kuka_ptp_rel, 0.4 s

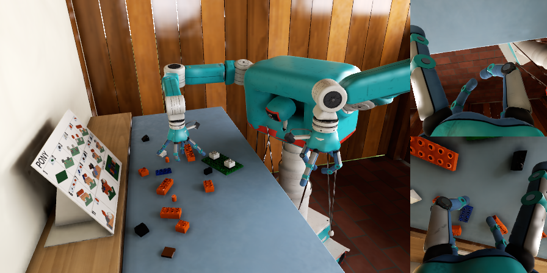R joints 87 53 -78 97 92 -83 22, 497 -197 76, 0 -1 -100, 77 64 -1, 46, tips 0 -30 123, 96 0 109, 0 30 123, -90 0 114. L joints 134 86 -123 119 -65 75 -36, 400 339 202, 1 0 -100, 15 -99 0, 12, tips 0 13 111, 96 0 109, 0 -13 111, -95 0 110. Torso joints 302. Base. Camera 1056 695 651, -55 -71 -43, -77 63 -5

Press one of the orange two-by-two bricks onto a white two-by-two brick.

R: PTP_REL {A1 -0.12, A2 -3.24, A3 -0.70, A4 -23.65, A5 1.97, A6 -0.09, A7 3.77}
R: GRIP(46.6)
R: SET_ring({ring_x -1.9, ring_y 0.0, ring_z -1.7})
L: PTP_REL {A1 -0.22, A2 -0.09, A3 -0.11, A4 0.08, A5 -0.14, A6 -0.28, A7 0.06}
L: GRIP(11.7)
SET_torso({t1 1.6})
